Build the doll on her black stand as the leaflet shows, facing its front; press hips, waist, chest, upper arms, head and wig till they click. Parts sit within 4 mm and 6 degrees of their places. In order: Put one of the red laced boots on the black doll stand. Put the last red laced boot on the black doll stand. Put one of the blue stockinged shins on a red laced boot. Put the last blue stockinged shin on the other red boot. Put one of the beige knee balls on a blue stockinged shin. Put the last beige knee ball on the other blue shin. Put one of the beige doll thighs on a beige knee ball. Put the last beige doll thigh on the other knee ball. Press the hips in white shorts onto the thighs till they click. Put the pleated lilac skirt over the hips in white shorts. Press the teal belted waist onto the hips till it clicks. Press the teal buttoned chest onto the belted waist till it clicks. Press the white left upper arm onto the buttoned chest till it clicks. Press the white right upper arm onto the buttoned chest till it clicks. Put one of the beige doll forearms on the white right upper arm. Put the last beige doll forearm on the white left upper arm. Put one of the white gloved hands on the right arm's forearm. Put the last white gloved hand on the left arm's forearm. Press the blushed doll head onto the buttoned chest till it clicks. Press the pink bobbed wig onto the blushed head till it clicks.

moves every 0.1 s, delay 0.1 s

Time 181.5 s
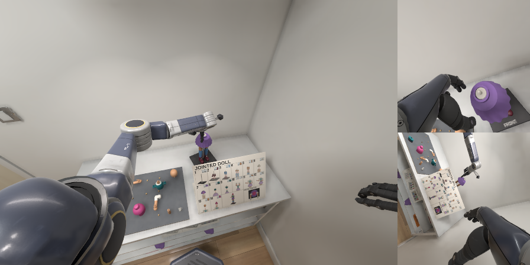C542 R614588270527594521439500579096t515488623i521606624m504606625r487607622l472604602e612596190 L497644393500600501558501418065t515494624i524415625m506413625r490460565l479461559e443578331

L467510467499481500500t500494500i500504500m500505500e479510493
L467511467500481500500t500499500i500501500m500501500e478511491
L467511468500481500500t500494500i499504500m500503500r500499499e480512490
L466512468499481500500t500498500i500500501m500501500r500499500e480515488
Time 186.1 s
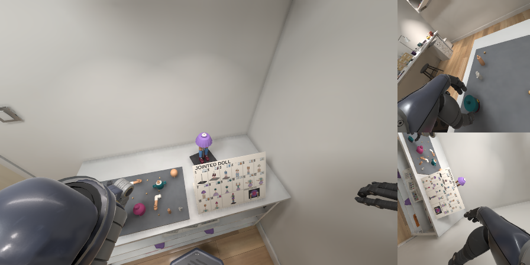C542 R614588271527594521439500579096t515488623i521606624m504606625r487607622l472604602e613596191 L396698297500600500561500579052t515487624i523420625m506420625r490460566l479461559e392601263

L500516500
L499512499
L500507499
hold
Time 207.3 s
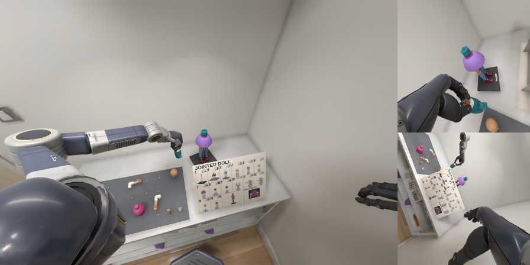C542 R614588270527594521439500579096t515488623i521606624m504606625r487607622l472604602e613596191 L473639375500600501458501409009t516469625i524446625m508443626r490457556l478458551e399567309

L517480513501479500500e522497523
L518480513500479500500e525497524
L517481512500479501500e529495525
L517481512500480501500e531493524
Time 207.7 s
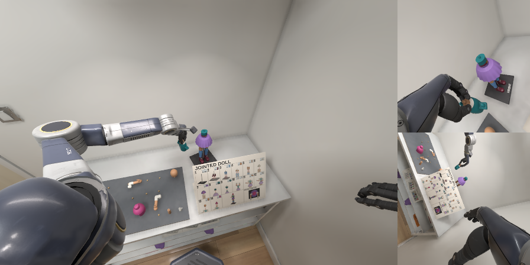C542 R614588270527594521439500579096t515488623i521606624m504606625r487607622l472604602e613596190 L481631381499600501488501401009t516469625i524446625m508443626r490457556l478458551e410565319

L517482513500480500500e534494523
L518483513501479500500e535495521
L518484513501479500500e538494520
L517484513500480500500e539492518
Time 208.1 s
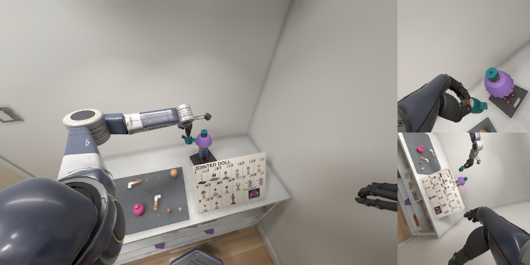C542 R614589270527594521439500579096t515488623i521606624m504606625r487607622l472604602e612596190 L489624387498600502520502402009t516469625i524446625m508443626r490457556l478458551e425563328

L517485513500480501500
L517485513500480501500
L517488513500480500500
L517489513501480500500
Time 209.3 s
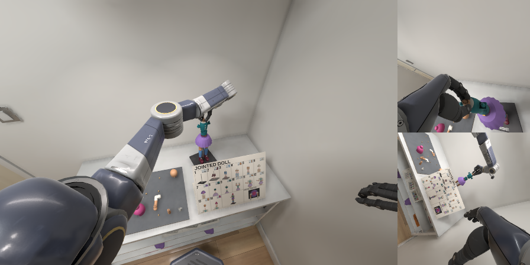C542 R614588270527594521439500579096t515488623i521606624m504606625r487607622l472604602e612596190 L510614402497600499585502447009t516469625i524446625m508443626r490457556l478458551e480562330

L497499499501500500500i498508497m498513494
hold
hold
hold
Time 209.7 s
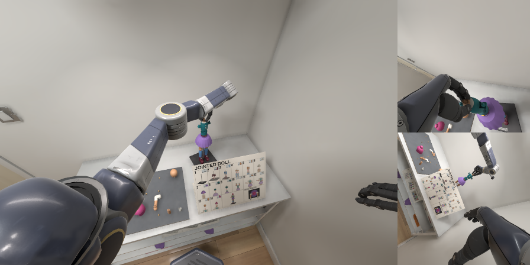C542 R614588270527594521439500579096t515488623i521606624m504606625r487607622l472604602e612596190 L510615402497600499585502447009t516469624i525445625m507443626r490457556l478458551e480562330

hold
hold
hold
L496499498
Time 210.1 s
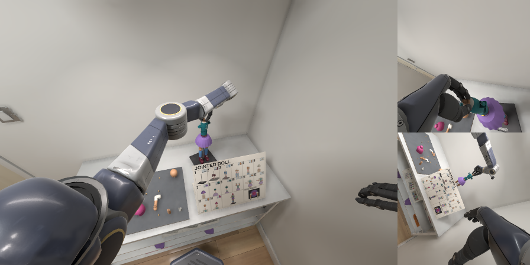C542 R614588270527594521439500579096t515488623i521606624m504606625r487607622l472604602e612596190 L510615402497600499585502447009t517469624i525445625m507444626r490457556l478458551e480562330

hold
hold
hold
L500498498501505501500
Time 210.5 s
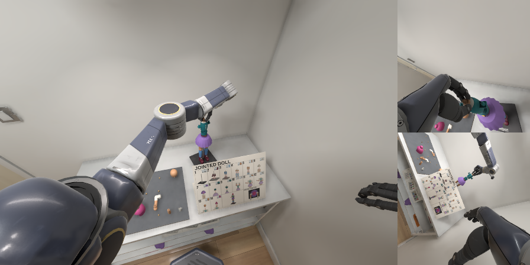C542 R614588270527594521439500579096t515488623i521606624m504606625r487607622l472604602e612596190 L509615402497600499585502447009t517469624i525445625m507444626r490457556l478458551e479562330

L500498498501509501500t500479493
L499500498501507501500
L498504498
L498507499
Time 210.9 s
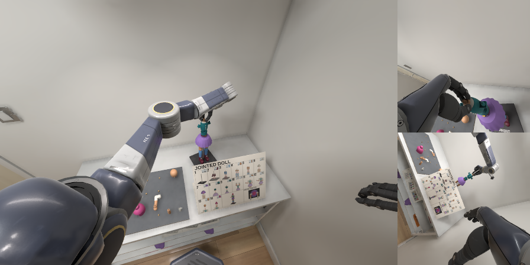C542 R614588270527594521439500579096t515488623i521606624m504606625r487607622l472604602e612596190 L510615402495600501579505439009t516469624i525445625m507444626r490457556l478458551e475562332

L498508499
L499508498e502501499
L499508499
L498504499
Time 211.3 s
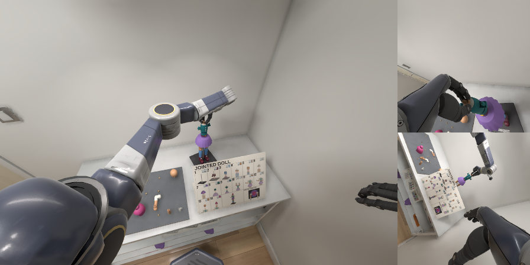C542 R614589270527594521439500579096t515488623i521606624m504606625r487607622l472604602e612596190 L510619402495600501580505440009t516469625i525445625m507444626r490457556l478458551e475563331

hold
hold
hold
L498504498t500477492i497509496
L498506498
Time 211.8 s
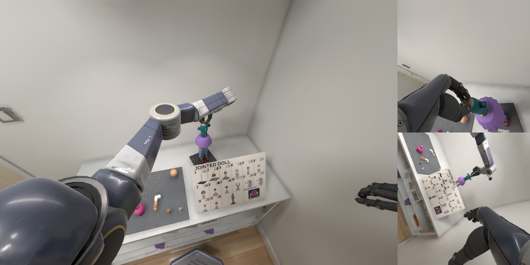C542 R614589270527594521439500579096t515488623i521606624m504606625r487607622l472604602e612596190 L510619402495600502580505440009t516469625i525446625m507444626r490457556l478458551e475564332

L498508498
L498509498
L498510498
L498508498
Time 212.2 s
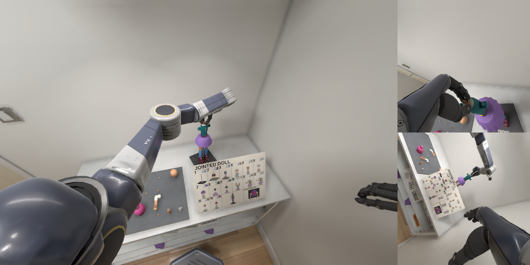C542 R614589270527594521439499579096t515488623i521606624m504606625r487607622l472604602e612596191 L510620403495600502580505440009t516469625i524445625m507444625r490457556l478458551e475564332

L498502498
L498496498
L498495498
hold
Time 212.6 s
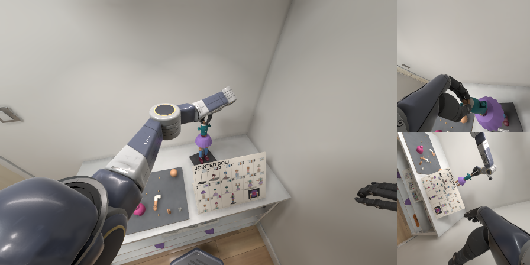C542 R614589270527594521439500579096t515488623i521606624m504606625r487607622l472604602e612596190 L510619401495600501580504440009t516469625i524445625m507444626r490457556l478458551e474563331

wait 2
Lt500483495i498508498m499510495
Lt500494498i499503499m499504498
Lt500501500i500499500m500499500
Lt500502500i500498499m500498500
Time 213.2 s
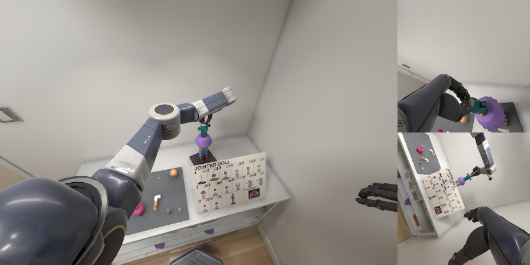C542 R614588270527594521439500579096t515488623i521606624m504606625r487607622l472604602e612596190 L510619401495600501580504440011t516470625i524444626m507443626r490457556l478458551e474563331

Lt500503500i500497500m500497500
Lt500504500i500496500m500496500
Lt499507499i500489500m500489499r500502504l500501504
Lt499504500r500501504l500501503
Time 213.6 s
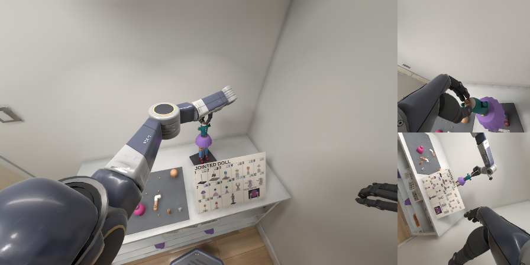C542 R614588270527594521439500579096t515488623i521606624m504606625r487607622l472604602e612596190 L510618402495600501580505440019t516474625i524440626m507439626r490457556l478458551e475563332

Lt499501500r500502507l501502506
Lr500501504l500500503
L497499498i499499500m499500500r500500503l500500503
L489498495502503498500r500500502l500500502
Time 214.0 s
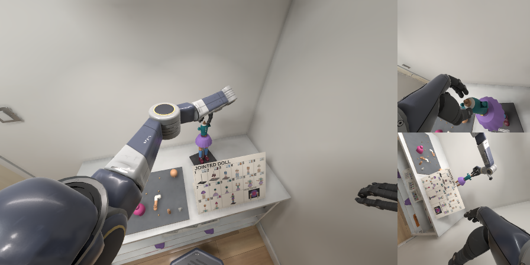C542 R614589270527594521439500579096t515488623i521606624m504606625r487607622l472604602e612596190 L510618401495600501580504440030t515476625i524431625m507431625r490459563l478460556e474563332

L480498492504507496500r500500502
L468506487505508496500r500500502
L460516483505508496500r500500502l501500501e435505499
L456522480504508495500e435506493
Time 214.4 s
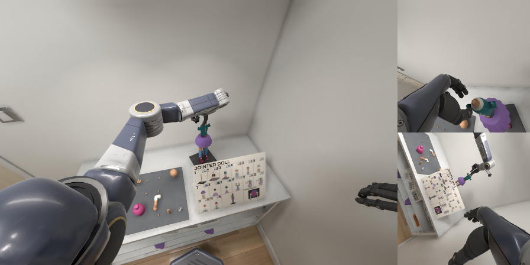C542 R614589270527594521439500579096t515488623i521606624m504606625r487607622l472604602e612596190 L500620398500600508574505433030t515476625i523431625m506431625r490459565l478460558e448564334

L455524479503507495500m500499500r500501501
L456526479503507496500l500501501
L457527480503507497500
L456528481503506496500e451511473
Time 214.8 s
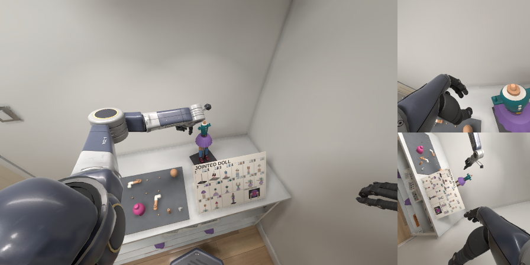C542 R614588270527594521439500579096t515488623i521606624m504606625r487607622l472604602e613595190 L481631390508599513566505425030t515476625i523431625m506430625r490460566l479461559e422569326

L456528481503506496500
L457529480503506496500
L457529481503506496500e461512462
L457529481503506496500e465509460
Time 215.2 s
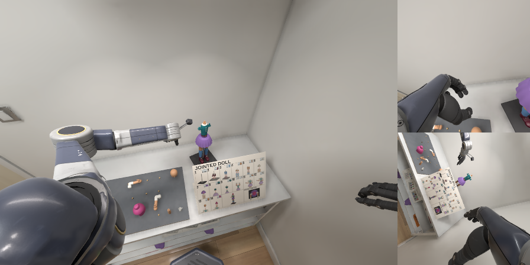C542 R614588270527594521439500579096t515488623i521606624m504606625r487607622l472604602e613596190 L462644382515597517559505419030t515476625i523431625m506430625r490460566l478461560e402574311

L457529481503506496500e469511457
L457529481502506496500e474510457
L458530481502506496500e479509458
L458530481503505496500e483510459
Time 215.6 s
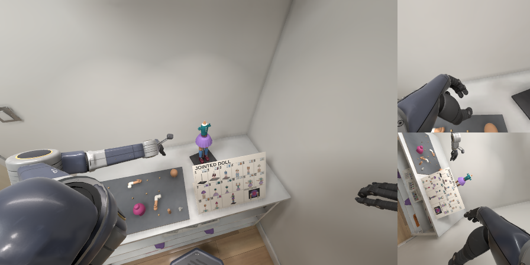C542 R614588270527594521439500579096t515488623i521606624m504606625r487607622l472604602e613596191 L443657375523596518551504414030t515476625i523431625m506430625r490460566l478461560e390579292

L458530482503505496500
L458530482502506496500
L458530482502506496500
L458531482503506496500
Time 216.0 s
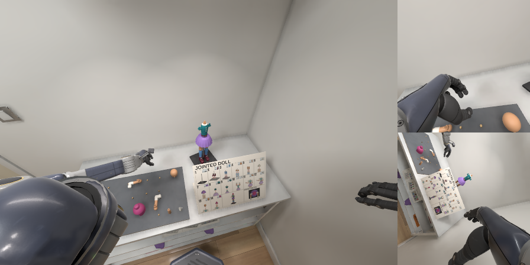C542 R614588270527594521439500579096t515488623i521606624m504606625r487607622l472604602e613596191 L425671367530593519544505410030t515476625i523431625m506430625r490460566l478461560e385583276

L458531482503507495500
L459531482502507495500
L461531483502507495500
L465528485502506495500
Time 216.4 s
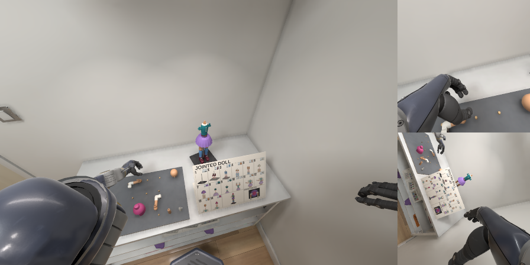C542 R614588271527594521439500579096t515488623i521606624m504606625r487607622l472604602e613596191 L407685360539590519535505406030t515476625i523431625m506430625r490460566l478461560e387590269

L470524487502506495500
L478518491502506495500
L486513494501505496500
L493506496501503498500
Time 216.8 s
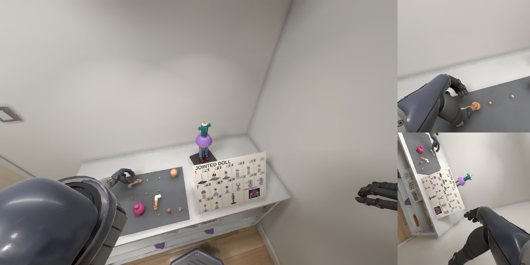C542 R614588271527594521439500579096t515488623i521606624m504606625r487607622l472604602e613596191 L395695355548586517526505404030t515476625i523431625m506430625r490460566l478461560e391597273

L498501498
hold
hold
hold
hold
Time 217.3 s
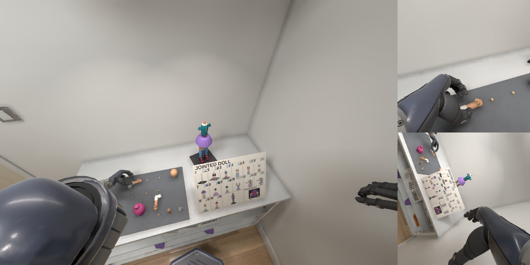C542 R614588271527594521439500579096t515488623i521606624m504606625r487607622l472604602e613596191 L394696355549586517525505403030t515476625i523431625m506430625r490460566l478461560e391597273

hold
L501500500
hold
L501499499
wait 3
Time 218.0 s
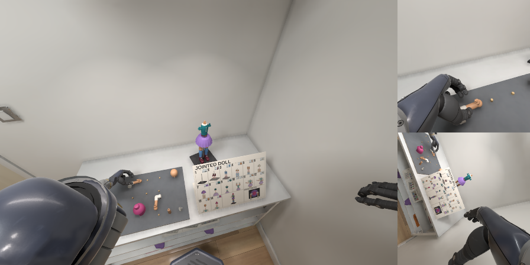C542 R614588271527594521439500579096t515488623i521606624m504606625r487607622l472604602e613596191 L394696355549586517525505403030t515476625i523431625m506430625r490460566l478461560e391597273

L505508501
L510517503
L512520504
L511518504500500500500
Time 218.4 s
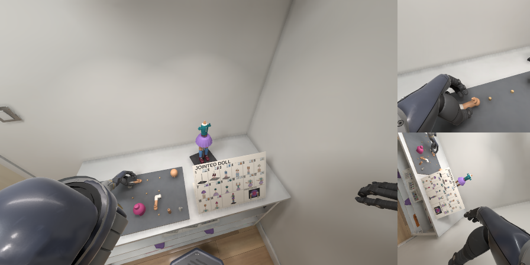C542 R614588271527594521439500579096t515488623i521606624m504606625r487607622l472604602e613596191 L398702356549586517524505403030t515476625i523431625m506430625r490460566l478461560e395603275

L508512502
L504506500
hold
hold
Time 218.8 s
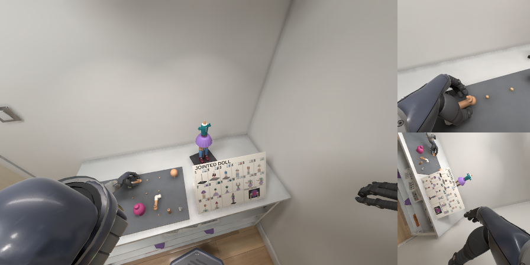C542 R614588270527594521439500579096t515488623i521606624m504606625r487607622l472604602e613596191 L400705357549586517524505403030t515476625i523431625m506430625r490460566l478461560e397606277

hold
Lt500494500i500505500m500504501
hold
Lt500494500i500505500m500504500
Lt500495500i500505500m500505500
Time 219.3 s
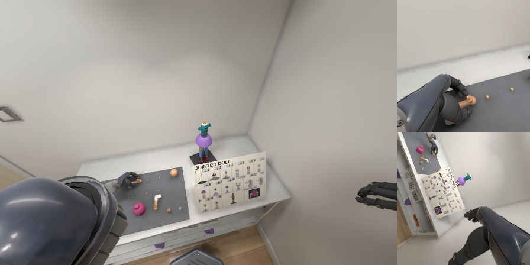C542 R614588271527594521439500579096t515488623i521606624m504606625r487607622l472604602e613596191 L400705357549586517525506403022t515471625i523435625m506432626r490460566l478461560e397606277

Lt500495500i500505500m500506500
Lt500495500i500505500
Lt500500499i500501500m500505500
Lm500506500
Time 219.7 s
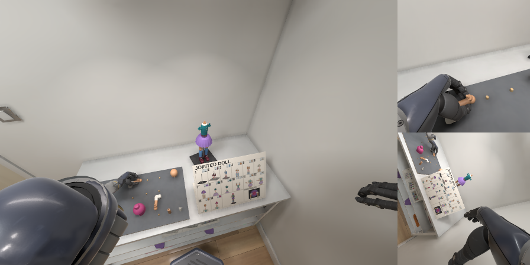C542 R614588271527594521439500579096t515488623i521606624m504606625r487607622l472604602e613596191 L400705357549586517525506403015t515467625i524439626m507436626r490460566l478461560e397606277

hold
Lm499506500
Lt500501500m499506499
Lm499507499
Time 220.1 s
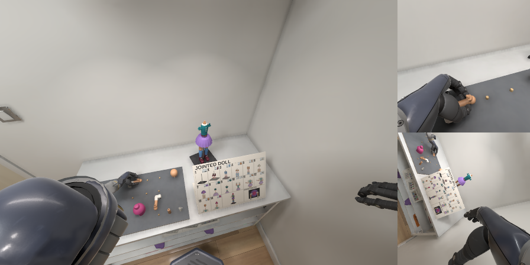C542 R614588271527594521439500579096t515488623i521606624m504606625r487607622l472604602e613596191 L400705357549586517525506403015t515469624i524439626m507439626r490460566l478461560e397606277

Lt500498500i500502500m500503499
Lt501491498i500505498m500503498r500500498l501499498
Lt501485496i499507498m499505498r500500497
Lt501485495m499506497l501499497
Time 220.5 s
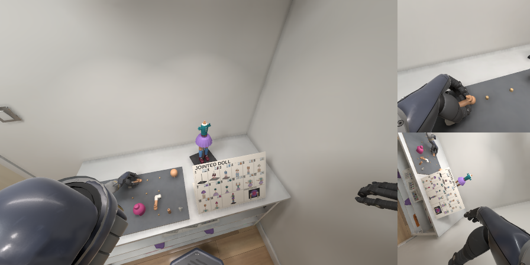C542 R614588271527594521439500579096t515488623i521606624m504606625r487607622l472604602e613596191 L400705357549586517524506403012t515468624i524441625m507441625r490460565l479461559e397606277

L500499498i499506498m499507497r500500497
L500494498t501487496i499507498m499508497r500500497l501500498
L500487499t501490497i499506498m499507497r500500497l500500498
L499481499t501492498i499504499m500506498r500500497l500500498
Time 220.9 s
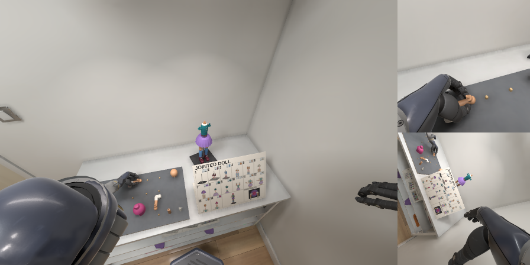C542 R614588270527594521439500579096t515488623i521606624m504606625r487607622l472604602e613596191 L400704357549586517524505403011t515467624i524441625m506441625r490460562l479460556e395603275

L499483499l500500498
L500491499r500499497l500499498
Ll500499498
hold
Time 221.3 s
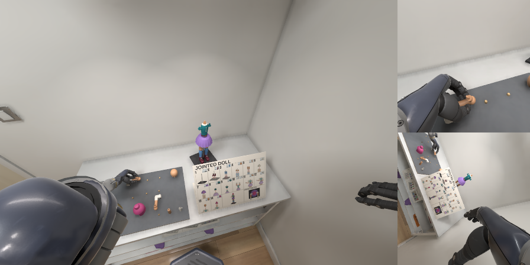C542 R614588271527594521439500579096t515488623i521606624m504606625r487607622l472604602e613596191 L400698357549586517524505403011t515468624i523441625m507441625r490460559l478460553e392599274

L500500499m499505498r500499498l500499498
L503496495
L507488487
L513480483501501501500r500498499
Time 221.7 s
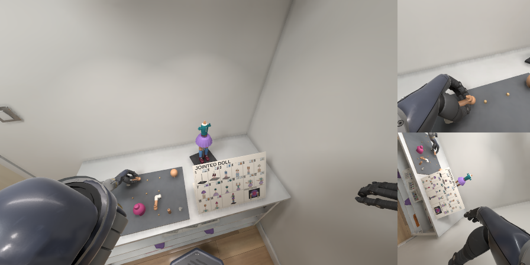C542 R614588270527594521439500579096t515488623i521606624m504606625r487607622l472604602e613596191 L401697355549586517524505403011t515468624i523441625m506441626r490459556l478458551e390597270

L522475486502503503500t501490497
L527475495504506506500t501488497i499505498m500506498
L528478505506510509500t501487496i499506498m500507497e496491493
L528482513507511511500t501489496i499505498m500506497e499496501
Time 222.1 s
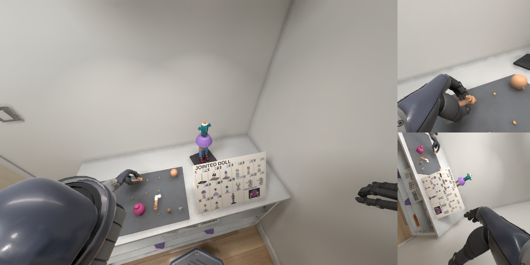C542 R614588271527594521439500579096t515488623i521606624m504606625r487607622l472604602e613596191 L411687352544588518517511402011t515467624i523441625m506441626r490457556l478458551e387592262

L529484518508511512500t501491498i500504499m500505498
L530484520508511512500
L531484522508511512500
L533484524509510512500t501490497m499505498
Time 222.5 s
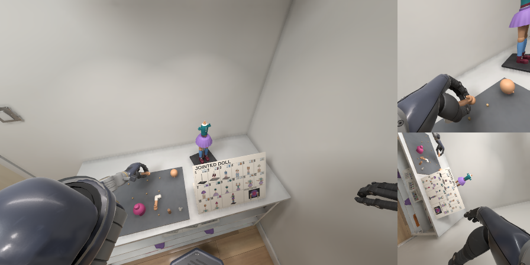C542 R614588271527594521439500579096t515488623i521606624m504606625r487607622l472604602e613596191 L423680360530593522497524403011t515468624i524442625m507441626r490457556l478458551e388594265

L535483524509510512500
L536482524508510512500
L537482524509510513500
L539482523509509513500
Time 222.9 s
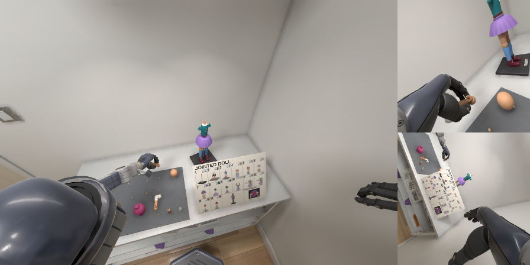C542 R614588271527594521439500579096t515488623i521606624m504606625r487607622l472604602e613596191 L438673371517594530477534409011t515468624i524441625m506441626r490457556l478458551e391598273

L540480522509509512500
L541478520509509513500
L543478517509508513500
L543477514509508513500e513499532
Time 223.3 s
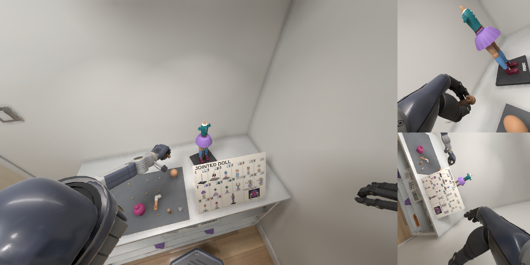C542 R614588270527594521439500579096t515488623i521606624m504606625r487607622l472604602e613596191 L456664381503591542457539418011t515468624i524441625m506441626r490457556l478458551e396600285

L544476512509508513500e513495534
L543475509509508514500e515493535
L543475505509508514500e517491534
L543474501509507514500e520488535
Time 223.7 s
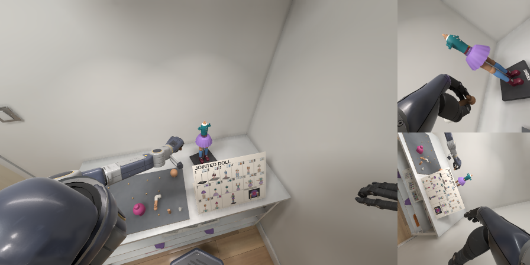C542 R614588270527594521439500579096t515488623i521606624m504606625r487607622l472604602e613596191 L475653386491584554440538430011t515468624i524441625m506441626r490457556l478458551e403596300

L542474498509506514500
L540474495508506515500
L538475492507506515500
L537477491507506515500e530482532
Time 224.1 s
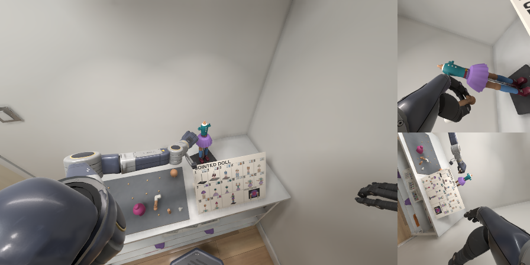C542 R614588270527594521439500579096t515488623i521606624m504606625r487607622l472604602e612596191 L493642386479572566425531441011t515468624i524441625m506441626r490457556l478458551e413590315

L535479490506506516500
L533482492505505517500
L532485497504505517500
L532490506503505516500
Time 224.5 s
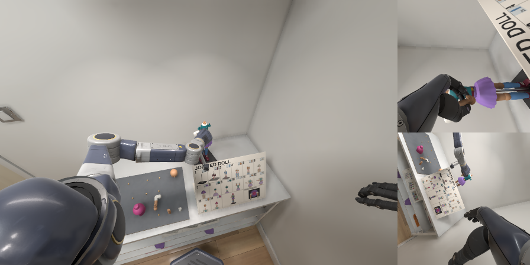C542 R614588270527594521439500579096t515488623i521606624m504606625r487607622l472604602e612596191 L509633383468560574415516450011t515467624i524441625m506441626r490457556l478458551e429582327

L532495519502504513500e543484518
L528499528501502509500
L521502531t502489497
L514505528500501500500t502488496i499505498m500506497
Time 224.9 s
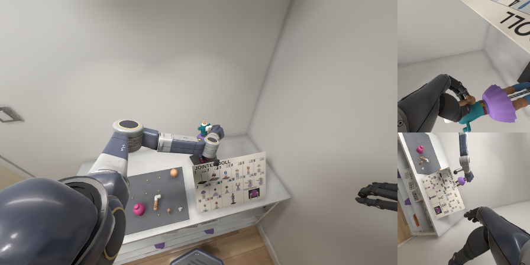C542 R614588270527594521439500579096t515488623i521606624m504606625r487607622l472604602e612596190 L522631392462551577411501455011t515467624i524441625m506441626r490457556l478458551e445578332

L508506523t502487496i499506498m500507497
L503505515t502486495
hold
Lt502488496i499505498m499506498
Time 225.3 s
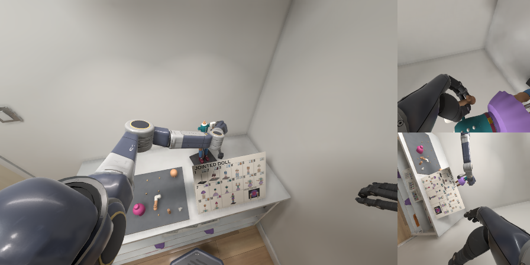C542 R614588270527594521439500579096t515488623i521606624m504606625r487607622l472604602e612596190 L526633401462551577411502455011t515467624i524441625m507441626r490457556l478458551e450579332

Lt501491497i499504498m499505498
hold
hold
Li499504499
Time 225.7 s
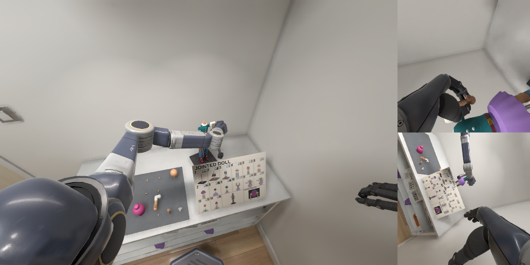C542 R614588270527594521439500579096t515488623i521606624m504606625r487607622l472604602e612596190 L526633401462552577411502455011t515467624i524441625m506441626r490457556l478458551e449579332

hold
hold
hold
hold
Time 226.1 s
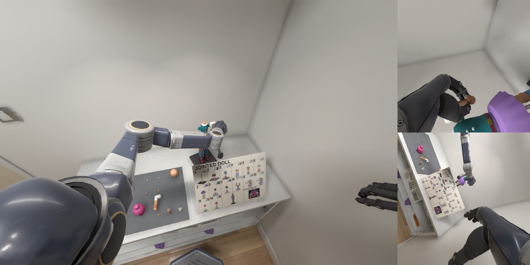C542 R614588270527594521439500579096t515488623i521606624m504606625r487607622l472604602e612596190 L526633401463552577411502455011t515467624i523441625m506441626r490457556l478458551e449579332

L498499500
hold
hold
L498499499
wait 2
L499499500500498500500
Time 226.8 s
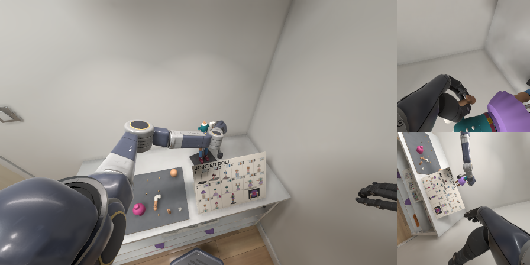C542 R614588270527594521439500579096t515488623i521606624m504606625r487607622l472604602e612596190 L525633401463552577411502455011t515467624i523441625m506441626r490457556l478458551e449579332

L499498503500497500500e507497501
L497499507e504496501
L493499511
L492500511
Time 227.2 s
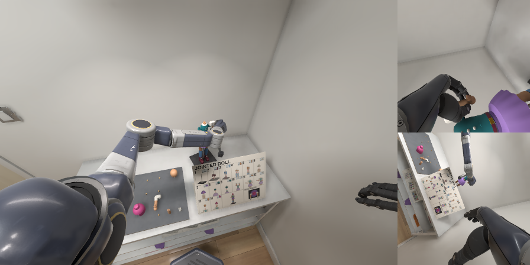C542 R614588270527594521439500579096t515488623i521606624m504606625r487607622l472604602e612596190 L524633404460552576412502453011t515467624i523441625m506441626r490457556l478458551e450578332

L493499509
L496499504
L498499501
L499501500
